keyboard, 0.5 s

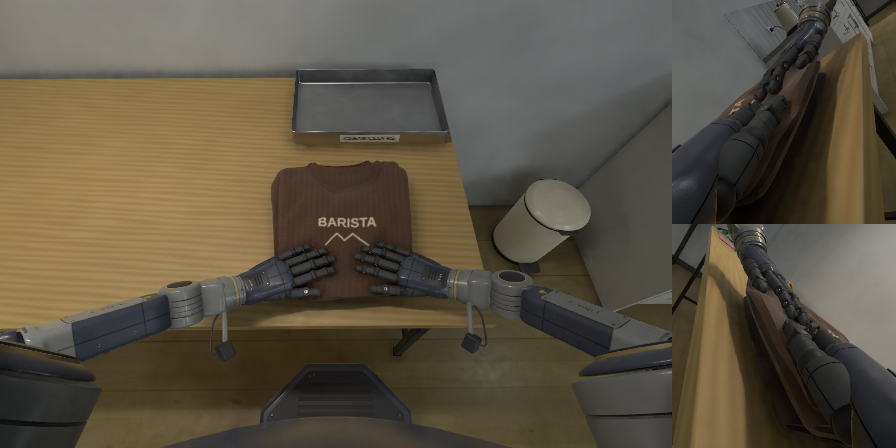R 116 691 238, -44 88 17, -82 -47 33, 30, tips 56 104 75, 27 143 97, 4 154 102, -18 145 97, -40 123 85. L -81 692 232, 42 89 20, -81 46 -37, 30, tips 57 -103 74, 27 -143 97, 4 -154 102, -18 -147 96, -40 -123 85. Base. Head 0 60. Camera 1483, 0 87 50, 100 0 0

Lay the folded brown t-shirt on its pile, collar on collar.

R> f1 s1 x1 thumb -3 1 0 L> f4 x1 thumb -1 0 1
